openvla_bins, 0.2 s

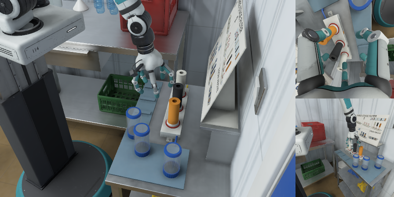R 27 -53 1019, 22 77 60, -8 -60 80, 103, tips 0 -64 147, 54 -18 147, 33 46 147, -34 47 147, -56 -18 147. Base. Camera 807, -1 -76 -65

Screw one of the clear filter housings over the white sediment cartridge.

104 149 110 115 80 99 138 128 132 128 126 129 128 126 126 128 131 124 128 133 129 128 128 128 128
